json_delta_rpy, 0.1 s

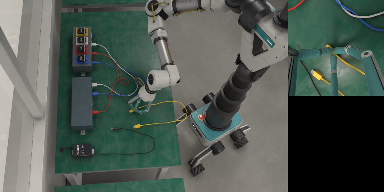R 540 -165 19, 29 -9 -95, -91 29 -31, 6, tips 0 -15 196, 5 -3 199, -7 -2 199. Base. Camera 941 398 1544, -28 -35 -89, -85 52 6

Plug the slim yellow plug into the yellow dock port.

{"arm": {"position": {"x": -0.4, "y": -0.2, "z": 0.5}, "grip": 0.08, "index": {"index_x": 1.0, "index_y": 0.1, "index_z": 0.2}}}
